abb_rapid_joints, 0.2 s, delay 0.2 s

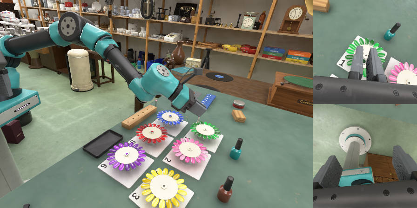R joints -12 15 118 -24 55 28, 503 -254 223, 0 0 -100, 0 -100 0, 94. L joints -10 69 59 -113 21 -78, 973 54 108, 86 2 -51, 2 -100 0, 10. Camera 890 -495 401, -12 88 -47, 98 17 7
T_ROB_R: MoveAbsJ [-12.5,15.0,117.5,-24.3,54.6,28.0], vmax, fine, tool0;
T_ROB_R: g_MoveTo 94.0;
T_ROB_L: MoveAbsJ [-9.6,69.3,59.4,-112.8,21.1,-77.7], vmax, fine, tool0;
T_ROB_L: g_MoveTo 10.5;

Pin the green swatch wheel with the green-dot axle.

T_ROB_R: MoveAbsJ [-12.5,15.0,117.5,-24.3,54.6,27.9], vmax, fine, tool0;
T_ROB_L: MoveAbsJ [-10.9,75.9,46.9,-98.4,20.3,-92.9], vmax, fine, tool0;
T_ROB_L: g_MoveTo 0.0;
